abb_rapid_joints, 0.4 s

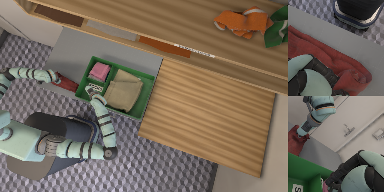R joints 25 87 -9 122 123 -50 -12, 457 -245 973, 17 26 -95, 52 79 31, 0, tips 10 36 102, 18 41 105, 3 42 105. L joints 75 32 -63 101 114 -139 25, 466 105 845, 26 75 -61, 13 60 79, 2, tips 13 -26 105, 18 -40 105, 4 -42 105. Torso joints 190. Base. Camera 322 -680 2073, 19 7 -98, 34 -94 0
T_ROB_R: MoveAbsJ [25.2,87.2,-8.8,122.0,123.3,-50.1,-11.7], vmax, fine, tool0;
T_ROB_R: g_MoveTo 0.0;
T_ROB_R: Set_thumb [9.8,35.9,102.2];
T_ROB_R: Set_index [18.0,41.1,105.0];
T_ROB_R: Set_middle [3.1,42.0,105.4];
T_ROB_L: MoveAbsJ [74.9,31.9,-62.5,101.3,114.0,-139.5,25.0], vmax, fine, tool0;
T_ROB_L: g_MoveTo 2.2;
T_ROB_L: Set_thumb [13.0,-26.1,105.4];
T_ROB_L: Set_index [17.8,-40.0,104.8];
T_ROB_L: Set_middle [4.3,-41.8,105.4];
Set_torso [190.1];
Set_base [0.0,0.0,0.0];

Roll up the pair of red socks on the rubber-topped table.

T_ROB_R: Set_thumb [9.9,37.0,101.4];
T_ROB_R: Set_index [17.7,39.3,105.3];
T_ROB_R: Set_middle [2.8,40.0,104.5];
T_ROB_L: MoveAbsJ [82.3,28.0,-72.6,94.5,120.1,-141.2,35.0], vmax, fine, tool0;
T_ROB_L: g_MoveTo 0.0;
T_ROB_L: Set_thumb [16.9,-61.3,88.6];
T_ROB_L: Set_index [14.7,-20.1,93.6];
T_ROB_L: Set_middle [4.1,-30.7,99.3];
Set_base [-0.1,-0.1,0.0];
